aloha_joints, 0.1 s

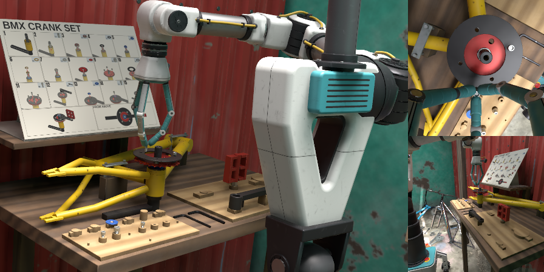R joints 105 24 -90 108 101 -91 -102, 534 9 184, -1 0 -100, -99 -11 1, 5, tips 0 -7 199, 7 5 199, -9 5 199. Torso joints 306. Base. Camera -675 800 531, 76 -61 -22, -60 -79 11
[1.839, 0.427, -1.576, 1.892, 1.771, -1.589, -1.782, 0.03, 0.000, -0.007, 0.199, 0.007, 0.005, 0.199, -0.009, 0.005, 0.199, 0.306, 0.000, 0.000, 0.000]

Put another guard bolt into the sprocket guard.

[1.801, 0.423, -1.560, 1.808, 1.728, -1.610, -2.379, 0.00, 0.000, -0.002, 0.198, 0.000, 0.000, 0.197, -0.002, 0.001, 0.197, 0.307, 0.000, 0.000, 0.000]
